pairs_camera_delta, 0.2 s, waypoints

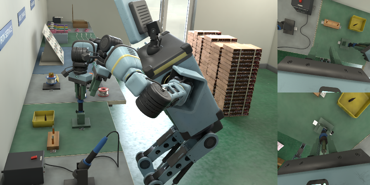R -286 17 1455, -6 92 38, -86 -24 45, 24. L -193 -6 1234, -40 88 26, -24 -38 89, 38. Base. Camera 728, 6 -93 -37

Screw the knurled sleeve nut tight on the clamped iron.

R: position x=-1 y=+0 z=+0 rotation rx=-1.6 ry=+25.4 rz=+10.2 grip=-23 | L: position x=+0 y=-1 z=+0 | base forward=+0 left=+0 turn_left=+0.0
